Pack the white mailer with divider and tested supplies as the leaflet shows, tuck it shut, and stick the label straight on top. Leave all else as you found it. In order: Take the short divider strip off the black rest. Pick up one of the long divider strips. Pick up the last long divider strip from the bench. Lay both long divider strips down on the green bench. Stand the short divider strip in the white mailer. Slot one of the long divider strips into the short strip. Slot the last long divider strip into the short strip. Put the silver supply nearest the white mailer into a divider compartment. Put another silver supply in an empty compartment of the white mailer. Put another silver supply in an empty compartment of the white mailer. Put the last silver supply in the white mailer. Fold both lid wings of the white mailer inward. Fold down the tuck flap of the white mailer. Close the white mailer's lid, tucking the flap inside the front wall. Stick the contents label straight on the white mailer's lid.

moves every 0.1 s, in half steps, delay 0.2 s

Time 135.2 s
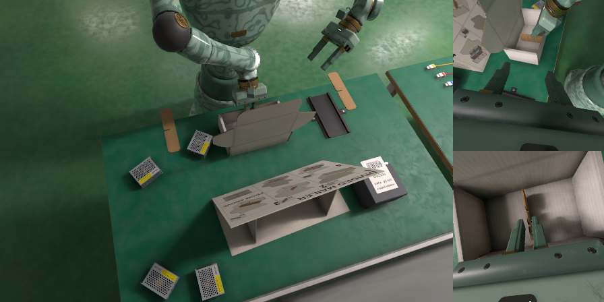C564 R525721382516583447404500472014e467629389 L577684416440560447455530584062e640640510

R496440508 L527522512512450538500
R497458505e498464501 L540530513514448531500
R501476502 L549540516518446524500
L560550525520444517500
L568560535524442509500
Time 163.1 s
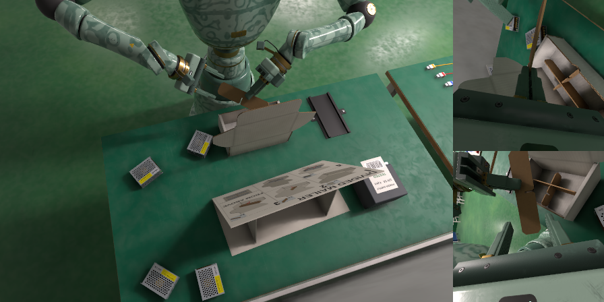C564 R495686392580560504461556427057e389631414 L521692385437560451547580537002e613666455

hold
hold
R493488492493496504500 L503504501509496501500
R487474479482490510500 L504508501520488502500
R477452461467484517500 L508514498535478504500
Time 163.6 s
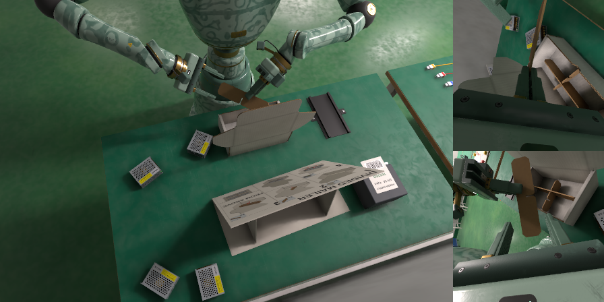C564 R495685391582557500461555426057e387632417 L521692385437561451547580538002e613666455

R467436448455478523500 L511520496547470504500
R462428441450476526500 L514522498553464502500
R465428442452476526500 L515522500555460502500
R473444454462482520500 L515522500554458500500
R482464470475488514500 L515522500553456496500
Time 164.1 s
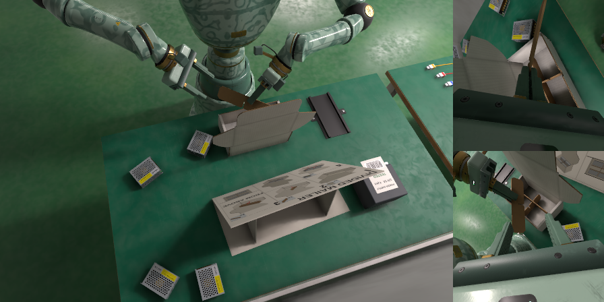C564 R487670379570570491470517406057e386625418 L524697384447576463529558576002e610664451

R491482486 L515524500552452492500
R499492496496498501500 L515522500548452491500
L515526500543454491500
R501500502 L513532500537458490500
L508542500525470492500
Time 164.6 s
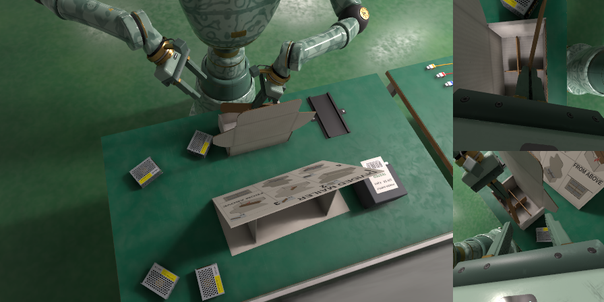C564 R484663373565574485477500403057e386622417 L528703384463591483491515598002e602660442

L504550501513484494500
L501544502
L500532500
L500518500499500498504
L500506500
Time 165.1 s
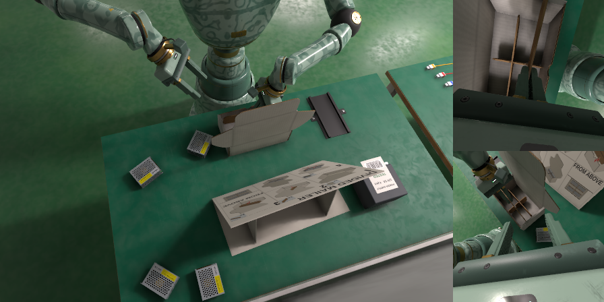C564 R484663373565574485477500403057e386622417 L529714384470595492472500596003e597662440

L498500501500500500500
hold
L501498502
hold
hold
hold
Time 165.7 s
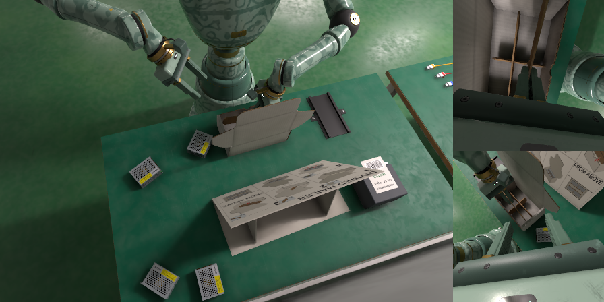C564 R484664373565574485477500403057e386622417 L529716384470595492472500596002e596663440

L502500499500498500500
L504502501
L509504501500496500500
L511504501500494500500
L508504500500494500500
L504502501500496500500
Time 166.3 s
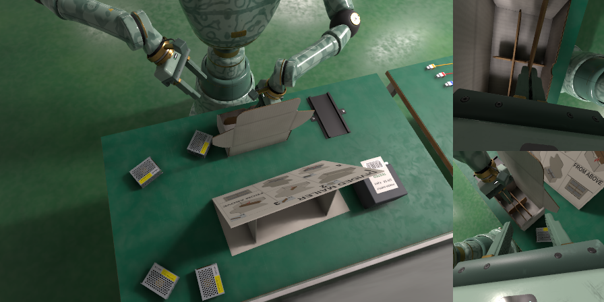C564 R484664373565574485477500403057e386622417 L530717384470595491471500596002e597663441

L503500501
hold
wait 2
L500500500
L500502500
L498506501
